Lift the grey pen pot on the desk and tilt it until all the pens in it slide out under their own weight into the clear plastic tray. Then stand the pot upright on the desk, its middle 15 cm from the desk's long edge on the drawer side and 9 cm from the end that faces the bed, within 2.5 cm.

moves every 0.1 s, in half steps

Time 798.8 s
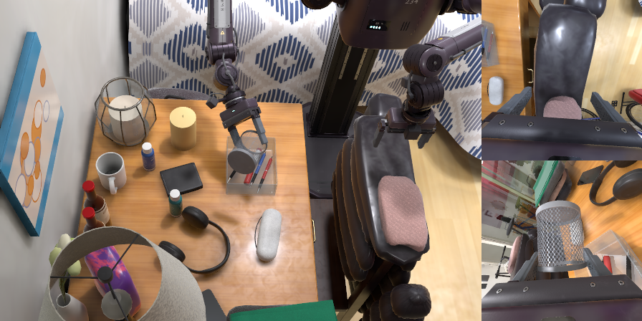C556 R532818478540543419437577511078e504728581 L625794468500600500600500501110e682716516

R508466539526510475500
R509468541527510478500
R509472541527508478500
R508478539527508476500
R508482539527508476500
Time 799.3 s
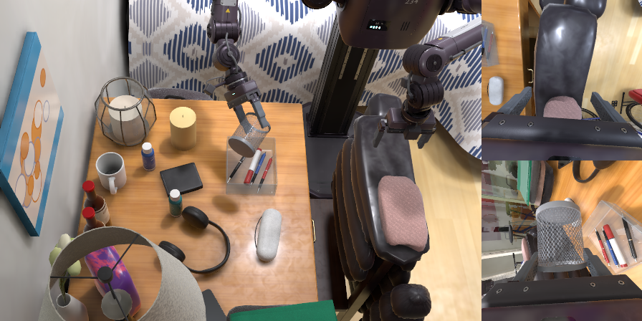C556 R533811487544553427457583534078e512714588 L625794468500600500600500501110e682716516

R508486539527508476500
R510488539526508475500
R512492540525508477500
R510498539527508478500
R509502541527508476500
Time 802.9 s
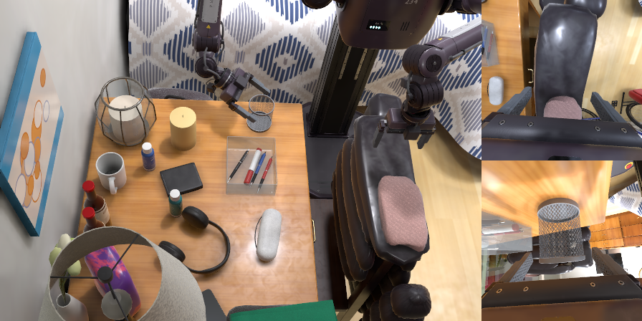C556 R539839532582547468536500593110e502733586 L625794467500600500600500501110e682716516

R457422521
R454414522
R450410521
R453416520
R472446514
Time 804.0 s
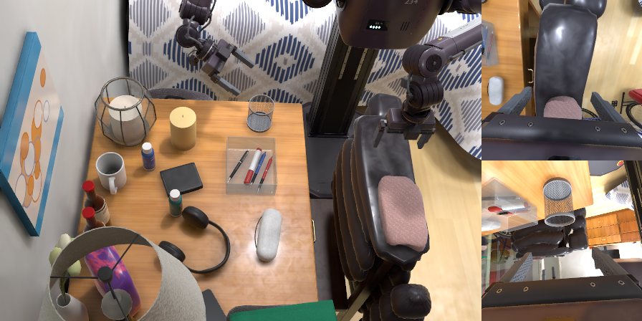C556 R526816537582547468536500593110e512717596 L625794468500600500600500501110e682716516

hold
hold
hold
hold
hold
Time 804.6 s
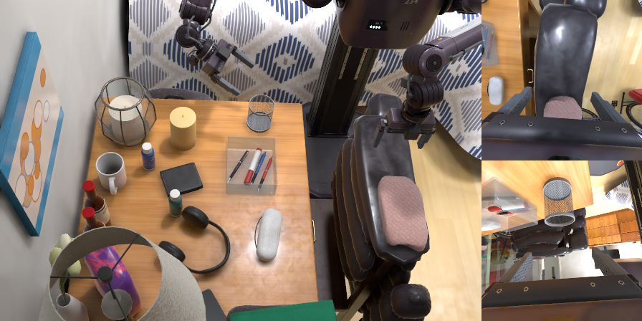C556 R526816537582547468536500593110e512717596 L625794468500600500600500501110e682716516

done
